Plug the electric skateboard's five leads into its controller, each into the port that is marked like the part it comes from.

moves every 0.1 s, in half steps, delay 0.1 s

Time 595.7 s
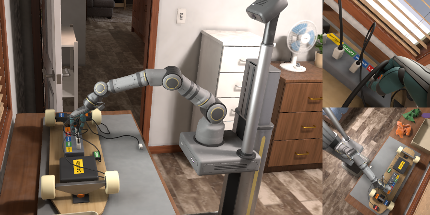C522 R421691631498599485403494476002t516529604i513549606m506538553e522626645

R500522500
R500516500
R500508500
R500500500
R500496500
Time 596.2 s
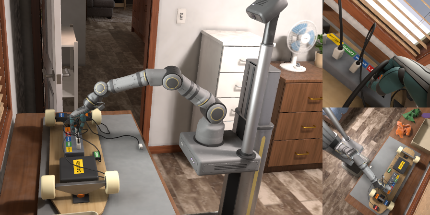C522 R421690631498599485403495476002t516529604i513549606m506538553e522626646

R500494500
R500492500
R500492500
hold
hold
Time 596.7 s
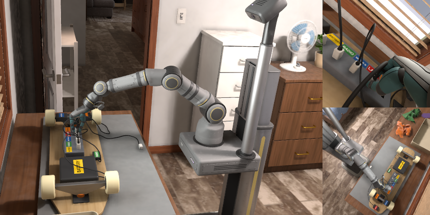C522 R421690631499599485403496476002t516528604i513549606m506538553e522626645

R500498500t501520492i504479491
R500502500t500501500i500500501
Rt500499500i500501500
R500500500t500499499i500501499
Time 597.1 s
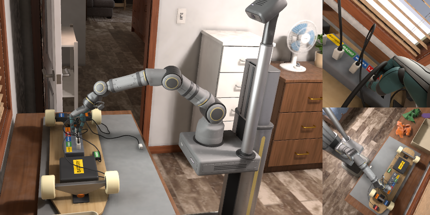C522 R421690631499599485403495476004t516527604i513549606m506538553e522626645

R500492503t500499499i500501499
R501482504t500498499i500502499
R503470506t499493500i500509499m500499504
R505462506t498488501i500513500
